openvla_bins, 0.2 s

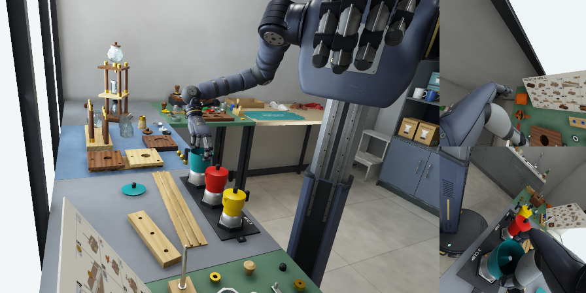R -68 23 1082, -11 93 35, 46 36 -81, 75, tips 15 3 125, 24 93 126, 6 93 126, -10 41 57, -22 42 51. L 118 -91 286, -11 93 35, 49 -25 83, 96, tips 15 12 123, 21 -106 124, 4 -106 125, -13 -107 122, -28 -104 102. Base. Camera 538, 11 -93 -35

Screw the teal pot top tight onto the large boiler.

128 128 128 124 155 138 160 128 128 128 128 128 128 128 128 128 128 129 128 128 128 128 128 128 128 128 128 128 255 128 128 128 128 128 128 128 128 128 128 128 128 128 128 128 128 128 128
